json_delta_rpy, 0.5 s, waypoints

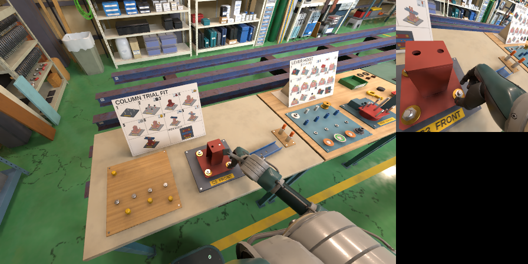R 415 -300 919, 23 25 -94, 74 -67 0, 22, tips 11 19 125, 15 69 125, 6 43 74, -10 41 66, -21 39 59. Base. Head -20 49. Camera 122 -32 1558, 61 -22 -76, -34 -94 0

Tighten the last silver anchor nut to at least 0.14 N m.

{"arm": {"position": {"x": -10.8, "y": 5.7, "z": 1.2}, "rotation": {"roll": 0.1, "pitch": -0.1, "yaw": 18.9}, "grip": 0.18, "thumb": {"thumb_x": 4.2, "thumb_y": 5.0, "thumb_z": -0.7}, "index": {"index_x": -0.3, "index_y": 0.2, "index_z": 0.0}, "middle": {"middle_x": -0.1, "middle_y": 0.0, "middle_z": 0.1}, "ring": {"ring_x": 0.0, "ring_y": -0.7, "ring_z": -0.7}, "little": {"little_x": 0.2, "little_y": 0.0, "little_z": 0.0}}, "base": {"forward": 0.1, "left": 0.0, "turn_left": 0.0}}
